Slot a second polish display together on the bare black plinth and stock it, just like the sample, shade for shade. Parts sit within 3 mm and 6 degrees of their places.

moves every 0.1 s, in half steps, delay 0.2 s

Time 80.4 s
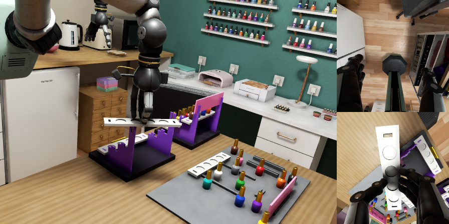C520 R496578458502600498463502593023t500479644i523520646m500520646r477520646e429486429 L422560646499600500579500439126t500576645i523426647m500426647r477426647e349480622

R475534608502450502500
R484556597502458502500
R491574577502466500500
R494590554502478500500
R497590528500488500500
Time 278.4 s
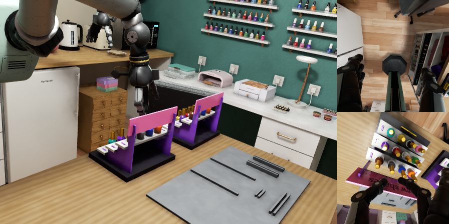C520 R497580476519598501516496599023t500479645i523602630m500519647r477601630e438491419 L426560637499600500579500439126t500576645i523426647m500426647r477426647e353480614

hold
hold
R501478492
R510456483
R527440463
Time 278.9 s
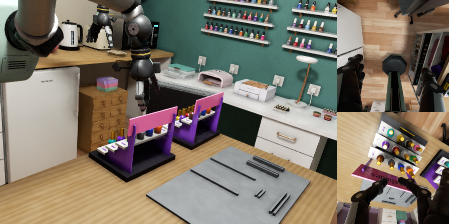C520 R498576476519598501516496599023t500479645i523603629m500519647r477602629e437490420 L426560637499600500579501439126t500576645i523426647m500426647r477426647e353480614

R543432441
R555434428
R562440421
R564448415
R567456413
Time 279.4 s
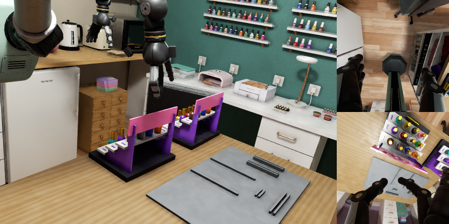C520 R511559460519598501516496599023t500479645i523603629m500519647r477602629e433484422 L426560637499600500579500439126t500576645i523426647m500426647r477426647e353480614

R567468411
R562480417
R546502439
R524520465
R508516483
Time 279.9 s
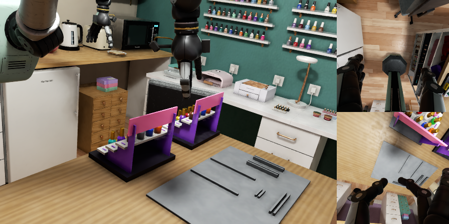C520 R528552439518598501516496599023t500479645i523603629m500519647r477602629e440482428 L426560637499600500579500439126t500576645i523426647m500426647r477426647e353480614

hold
hold
hold
hold
hold
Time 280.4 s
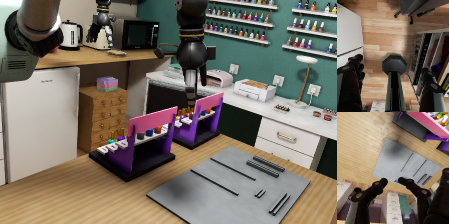C520 R529555437519598501516496599023t500479645i523603629m500519647r477602629e441483427 L426560638499600500579500439126t500576645i523426647m500426647r477426647e353480614

hold
hold
hold
hold
hold
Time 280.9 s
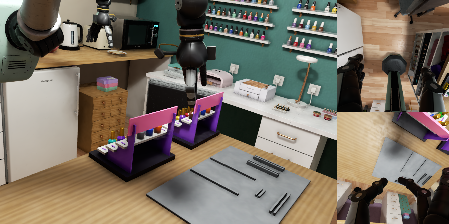C520 R530555437519598501516496599023t500479645i523603629m500519647r477602629e441483427 L426560637499600500579500439126t500576645i523426647m500426647r477426647e353480614

R498498500
hold
hold
hold
hold
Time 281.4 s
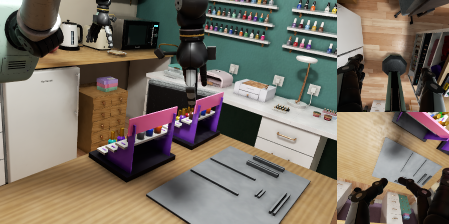C520 R530555437519598501516496599023t500479645i523603629m500519647r477602629e441483427 L426560637499600500579500439126t500576645i523426647m500426647r477426647e353480614

done
